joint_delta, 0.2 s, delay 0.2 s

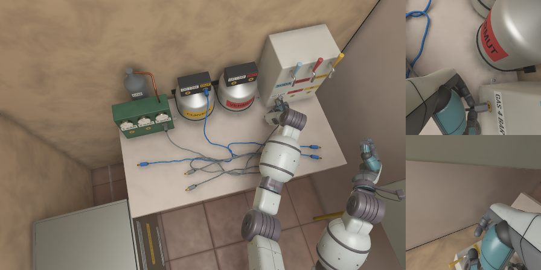R joints 18 -24 -5 126 -31 -57 139, 697 -123 358, 95 19 25, 31 -61 -73, 17, tips 24 32 133, 25 85 136, 9 54 93. L joints 53 2 -20 60 3 -74 153, 952 101 61, 77 -38 -51, 21 -61 77, 2, tips 24 -40 133, 27 -70 136, 8 -54 86. Torso joints 560. Base. Camera 311 420 1243, 36 3 -93, 9 -100 0

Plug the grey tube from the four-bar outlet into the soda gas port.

R501500501497500501501501t500500500i500500500m500500499 L518496503465502516494498t502480490i504519488m500500493 B500500500
